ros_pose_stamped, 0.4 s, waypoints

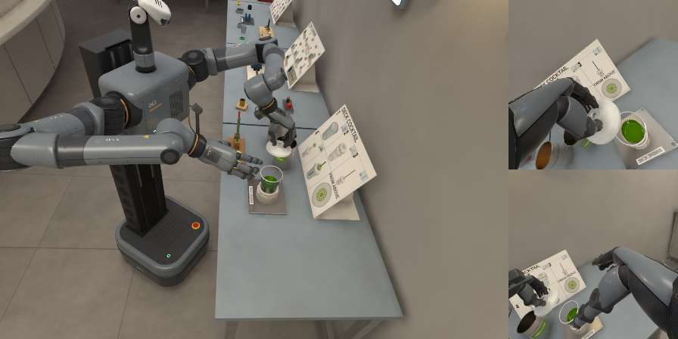R 506 -99 348, 16 80 -58, 98 -20 0, 96, tips 17 -13 122, 29 104 124, 6 107 125, -18 107 121. L 537 121 263, 3 -5 -100, -84 -54 0, 23, tips 17 -29 123, 25 -67 124, 6 -69 124, -14 -64 121. Base. Camera 806 -683 960, -28 65 -71, 86 50 12
right_pose: {position: {x: 0.5065, y: -0.0987, z: 0.3476}, orientation: {x: -0.688, y: -0.562, z: -0.355, w: 0.292}}
right_gripper: {position: 0.0960}
right_thumb: {thumb_x: 0.0174, thumb_y: -0.0131, thumb_z: 0.1218}
right_index: {index_x: 0.0289, index_y: 0.1044, index_z: 0.1241}
right_middle: {middle_x: 0.0056, middle_y: 0.1072, middle_z: 0.1245}
right_ring: {ring_x: -0.0180, ring_y: 0.1069, ring_z: 0.1212}
left_pose: {position: {x: 0.5374, y: 0.1214, z: 0.2627}, orientation: {x: 0.877, y: -0.480, z: 0.028, w: 0.015}}
left_gripper: {position: 0.0227}
left_thumb: {thumb_x: 0.0175, thumb_y: -0.0289, thumb_z: 0.1227}
left_index: {index_x: 0.0254, index_y: -0.0671, index_z: 0.1243}
left_middle: {middle_x: 0.0056, middle_y: -0.0690, middle_z: 0.1241}
left_ring: {ring_x: -0.0141, ring_y: -0.0639, ring_z: 0.1211}
base: {forward: 0.0000, left: 0.0000, turn_left: 0.000}

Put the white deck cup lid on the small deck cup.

right_pose: {position: {x: 0.5064, y: -0.0985, z: 0.3476}, orientation: {x: -0.688, y: -0.562, z: -0.355, w: 0.292}}
right_thumb: {thumb_x: 0.0170, thumb_y: -0.0129, thumb_z: 0.1220}
right_index: {index_x: 0.0291, index_y: 0.1063, index_z: 0.1243}
right_middle: {middle_x: 0.0056, middle_y: 0.1076, middle_z: 0.1244}
right_ring: {ring_x: -0.0184, ring_y: 0.1069, ring_z: 0.1212}
left_pose: {position: {x: 0.5442, y: 0.0866, z: 0.2195}, orientation: {x: 0.876, y: -0.480, z: 0.030, w: 0.016}}
left_gripper: {position: 0.0080}
left_thumb: {thumb_x: 0.0235, thumb_y: -0.0616, thumb_z: 0.1087}
left_index: {index_x: 0.0233, index_y: -0.0446, index_z: 0.1160}
left_middle: {middle_x: 0.0056, middle_y: -0.0592, middle_z: 0.1204}
left_ring: {ring_x: -0.0143, ring_y: -0.0638, ring_z: 0.1212}
